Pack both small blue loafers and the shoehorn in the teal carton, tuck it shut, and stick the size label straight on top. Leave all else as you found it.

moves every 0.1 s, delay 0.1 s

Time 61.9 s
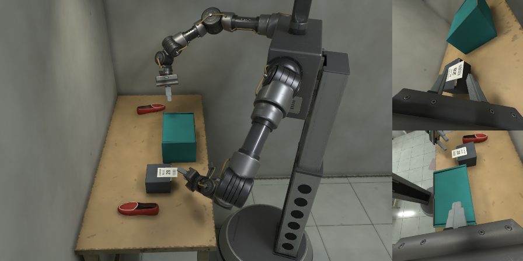C537 R468732611513579440402502481000e522644655 L487764516441532574550587502044e531692427

hold
hold
hold
hold
L496503506e494502505
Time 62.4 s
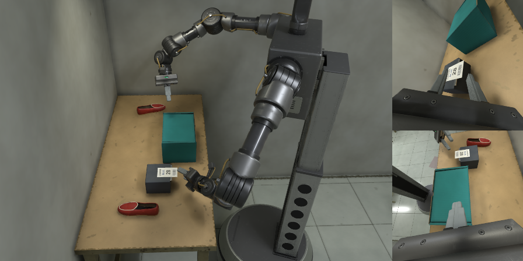C537 R468731611513579440402500478000e522644655 L487764516441532574550587502044e531692427

L491505512
L488506515
L488506516
L488506515
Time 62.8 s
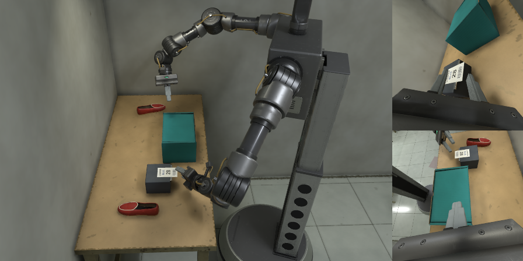C537 R468731611513579440402500478000e522644655 L483766520442532575550587502044e528695432

L489506515
L491506512
L493504511
R500500500500499500500 L495502506
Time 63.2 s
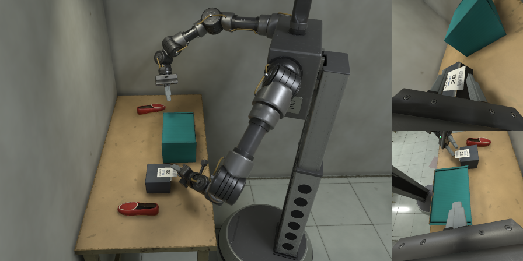C537 R468731611513579440402500478000e522644655 L479769526442532575550587502044e526698436

hold
hold
L501500500500500500460
L501500500500500500460
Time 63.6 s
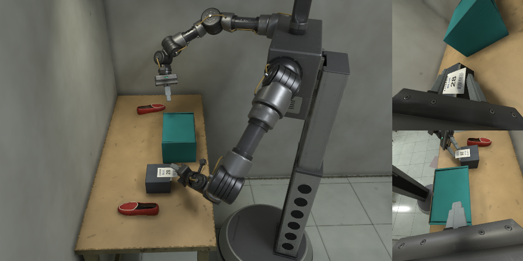C537 R468731611514579440403500477000e522644655 L478769527442532574550587502044e526699436

L500500500500500500460
hold
hold
hold
hold
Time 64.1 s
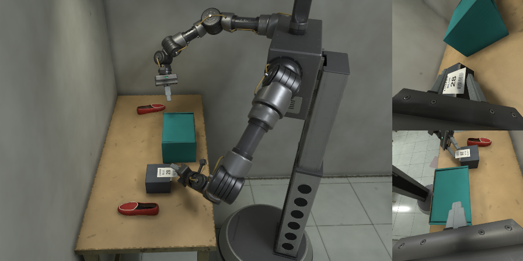C537 R468731611514579440403500477000e522644655 L478769527442532574550587502035e526699436

L501500500500500500465
hold
hold
L500499500
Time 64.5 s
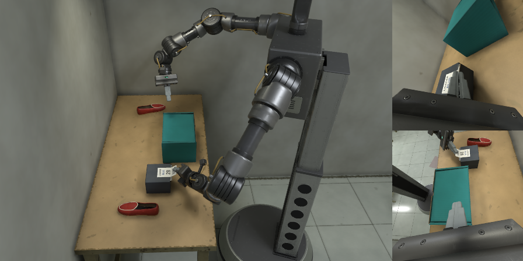C537 R468731611514579440403500477000e522644655 L478769527442532574550587502000e526699436

hold
hold
hold
L502492500
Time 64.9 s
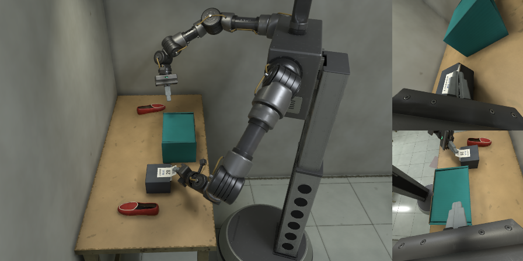C537 R468731611514579440403500477000e522644655 L478769527442532574550587502000e526699436

L503483500
L506476500
L506471501
L506470503
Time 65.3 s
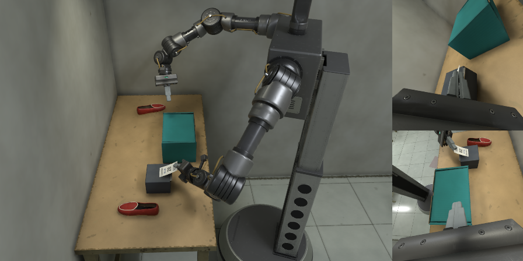C537 R468731611514579440403500477000e522644655 L480760527441532574550587502000e526694432

L506469505e495484490
L505468513
L504467523
L503466536
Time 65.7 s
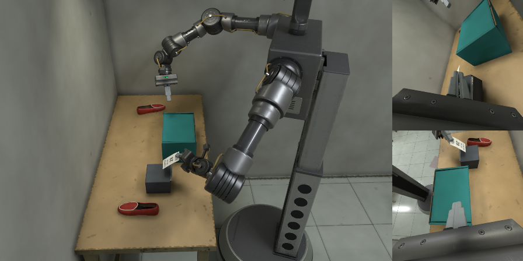C537 R468731611514579440403500477000e522644655 L482747532441532574550587501000e523689430

L502466546
L499470553
L498476557e478519540
L497484560e478522548
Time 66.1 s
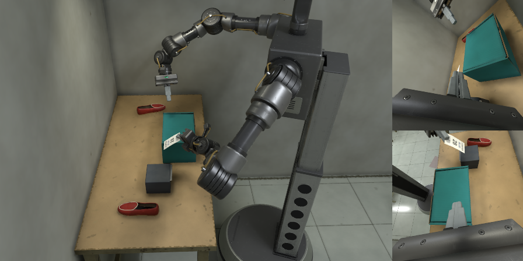C537 R468731611514579440403500477000e522644655 L482735553441532574550587502000e516694441

L497492562500499500500e481525555
L498501562e487527558
L500506562e491526559
L502511556e496522555
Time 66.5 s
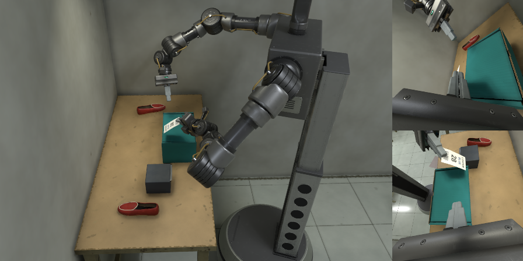C537 R468731611514579440403500477000e522644655 L481734579441532574550587502000e510705464

L503511548e500518548
L503509536e502513537
L503507525e502508526
L502504512500499500500
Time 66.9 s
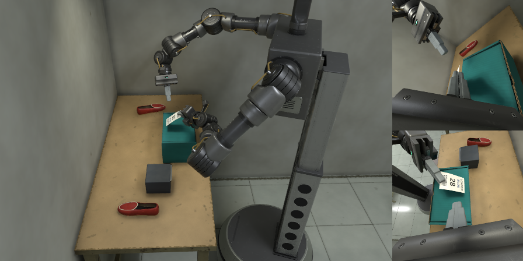C537 R468731611514579440403500477000e522644655 L481738595441532574550587502000e510711480

L501501504
hold
hold
hold
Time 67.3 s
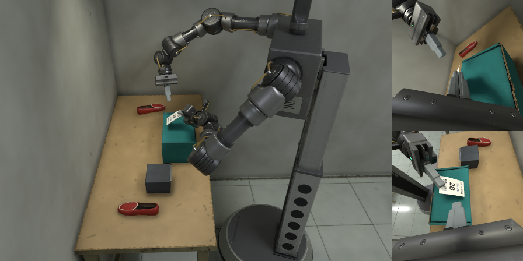C537 R468731611514579440403500477000e522644655 L482738596440532573550587503000e510711481

R501506495 L501507499
R503513489 L502514499500501500500
R505521481 L505517499
R505526477 L508517499
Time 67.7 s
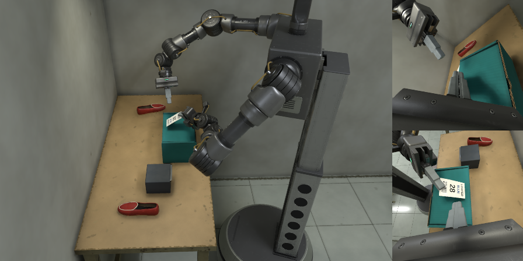C537 R469736607514579440403500477000e521648653 L482743596441532574550587502000e512713481

R505528475 L512517500
R506527476 L513517500
R505524478 L510516500
R505522479 L508516500
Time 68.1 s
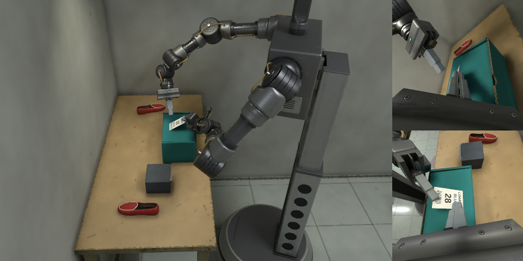C537 R471747597514579440403500477000e520656647 L487750596441532574550587502000e517716482

R504519483 L504509500
R503517487
R501513494
R501511497
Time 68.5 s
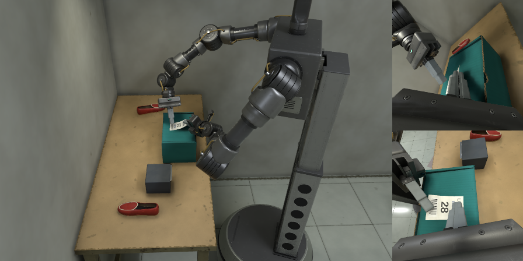C537 R472755592514579440403500477000e520661643 L488752596441532574550587502000e518718483

R500510500
R500509500
R500506500 L500500500
hold
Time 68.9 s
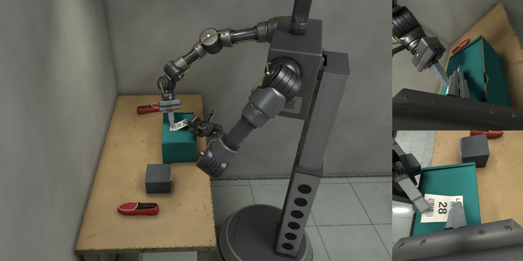C537 R472757592514578440403500477000e520664641 L488752596441532574550587502000e518717483

hold
L501500500500500499513
hold
hold
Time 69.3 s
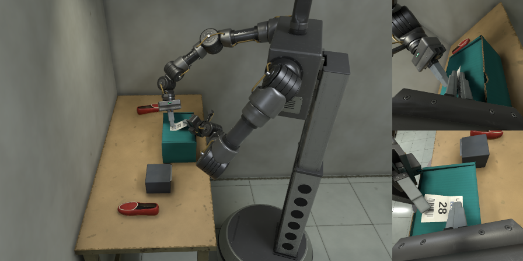C537 R472757592514578439403500477000e520664641 L488752596441532574550586502013e518717483

hold
L500500499
L502499496e498498497
L506496491
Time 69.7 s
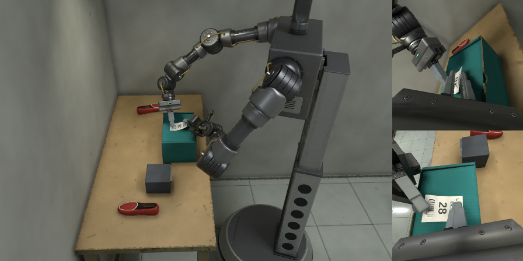C537 R472757592514578440403500477000e520664641 L489752595441533574550586502013e518717482

L509494487
L510493483500500500540
L509490477501500500540
L508486471501500500540
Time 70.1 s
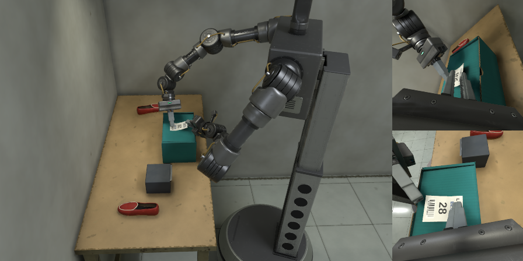C537 R472757592514578440403500477000e520664641 L493749588441532574550586502026e519717475

R501498500 L507484465500500500534
R503492500 L508482461e502488464
R510491500 L508480459e503486462
R518495501 L508481462e505486464
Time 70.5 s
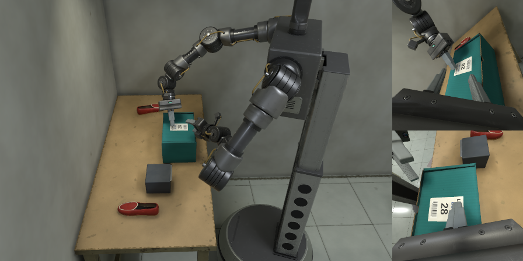C537 R474755592514579440403500477000e521661645 L496742572441533574551586502060e521712461

R516504501 L507485470e505488471
R507511501 L505489479
R501511501 L502495489
R499504500
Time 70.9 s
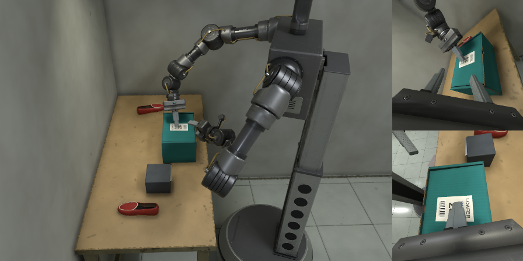C537 R478757592514578440403500477000e522662647 L499737563441532574550586502060e522708451

R499497500
R502492500
R510491501
R519496501
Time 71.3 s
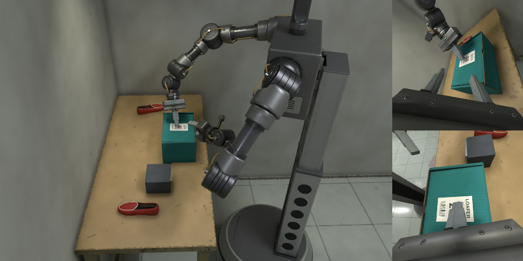C537 R479755592514579440403500477000e522659650 L498737563441532574550586502060e522708451

R516505501
R506511501
R500510500 L499500500
R499504499
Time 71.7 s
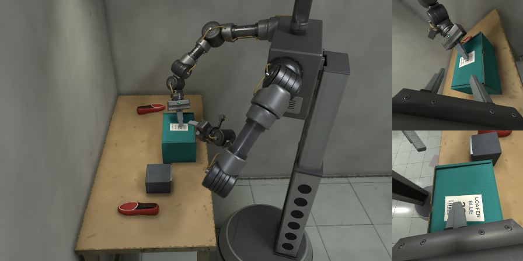C537 R484757592514579440403500477000e523660653 L499737563441532574550586502060e522708451

R500497499
R502492499
R511491500
R519496501
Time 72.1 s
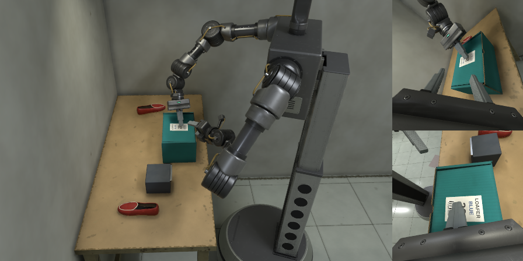C537 R485755592514579440403500477000e523658655 L498737563441532574550586502060e522708451

R516505501
R507511501
R501510500
hold
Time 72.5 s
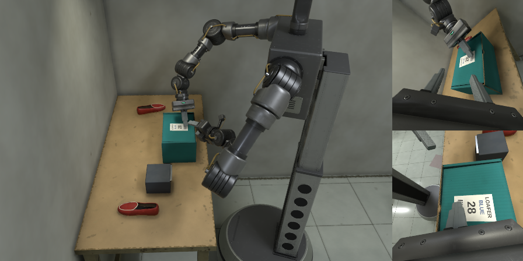C537 R489757593514579440403500477000e525659657 L499737563441532574550586502060e522708451

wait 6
L499501500
hold
hold
L499500500
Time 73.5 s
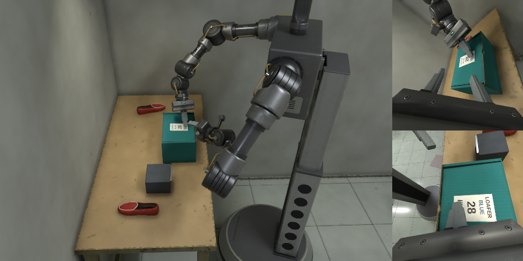C537 R489758593514579440403500477000e525660657 L499737563441532574550586502060e522708451

hold
R499499499
R499492500
R499482503
R499473509
R499467517500500500540
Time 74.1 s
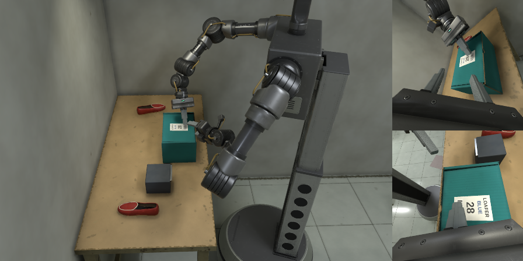C537 R489750595514579440403500477000e525654660 L498737563441532574550586502060e522708451

R499462525500500500540
R499462527500500500540
R498463526500500500540
R499469522500500499534
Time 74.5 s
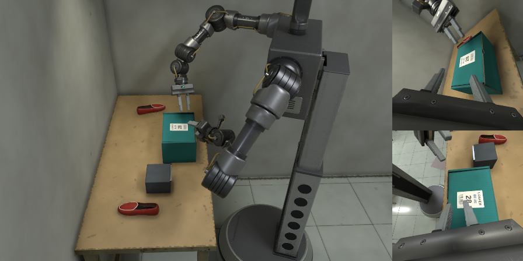C537 R488736604513579440403500478041e529642669 L498737563441532574550586502060e522708451

R499476517
R500486510
R500495504
R500499501
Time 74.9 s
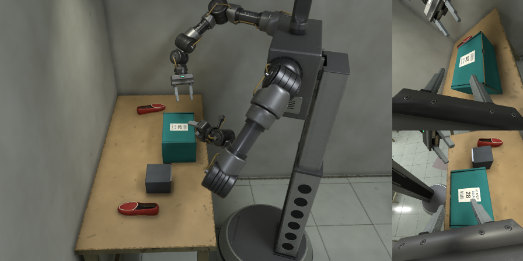C537 R488729609514579440402500478061e531637672 L498737563441532574550586502060e522708451

hold
hold
hold
hold
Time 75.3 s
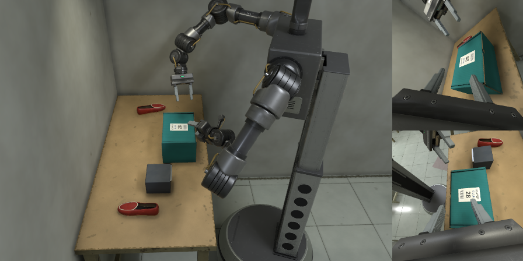C537 R488729609514579440402500478061e531637672 L498737563441532574550586502060e522708451

hold
hold
hold
hold
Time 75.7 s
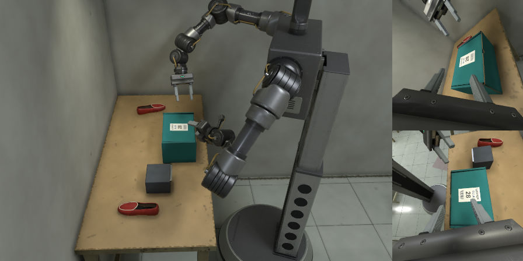C537 R488729609514579440402500478061e531637672 L498737563441532574550586502060e522708451

R500500500
done
